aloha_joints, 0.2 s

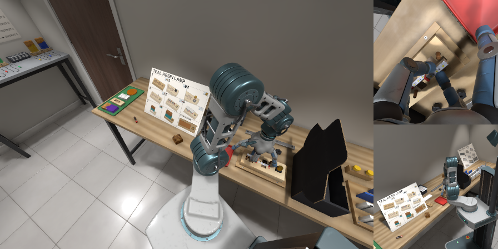R joints 46 62 0 135 0 46 -42, 93 -372 65, 0 0 -100, 40 -92 0, 6, tips 0 -13 157, 98 0 155, 0 13 157, -98 0 156. Torso joints 588. Base. Camera 3 115 699, 53 -41 -74, -61 -79 0
[0.806, 1.081, -0.004, 2.350, -0.001, 0.795, -0.731, 0.04, 0.000, -0.013, 0.157, 0.098, 0.000, 0.155, 0.000, 0.013, 0.157, -0.098, 0.000, 0.156, 0.588, 0.000, 0.000, 0.000]

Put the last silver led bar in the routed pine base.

[0.811, 1.089, -0.004, 2.360, -0.013, 0.782, -0.736, 0.00, 0.000, -0.002, 0.151, 0.098, 0.000, 0.156, 0.000, -0.004, 0.148, -0.097, 0.000, 0.156, 0.588, 0.000, 0.000, 0.000]
